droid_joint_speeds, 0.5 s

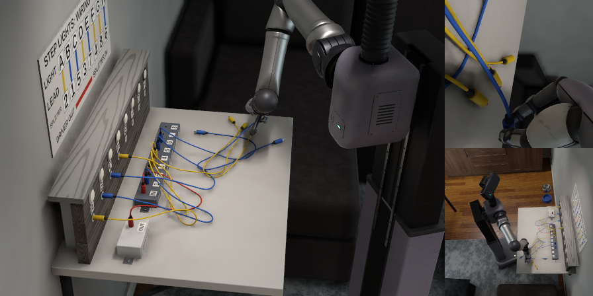R joints -7 105 122 130 30 83 -59, 151 -458 53, -50 -27 -82, 42 -91 5, 1, tips 11 29 105, 13 49 107, 6 37 53, -8 36 47. Torso joints 833. Base. Camera 782 1289 1213, -23 -79 -57, -96 27 2

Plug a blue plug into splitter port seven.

[0.53, 0.54, -0.21, -0.07, -0.21, -1.28, 0.20, 1.00, 0.000, 0.000, 0.000, 0.000, 0.004, 0.002, 0.000, 0.000, 0.002, 0.000, 0.000, 0.002, 0.000, 0.000, 0.000, 0.000]
